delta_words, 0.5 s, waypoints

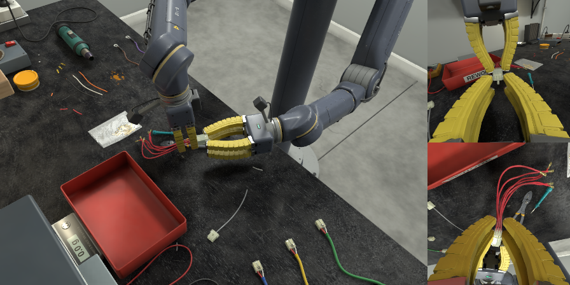R -38 632 543, 14 99 3, -24 0 97, 11. L 10 643 553, -98 11 -18, -18 0 98, 18. Camera 720, 3 76 65, 100 -4 0

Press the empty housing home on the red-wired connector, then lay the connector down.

R left 2 tipaway 0 close 11 L right 2 near 1 tipaway 0 open 12
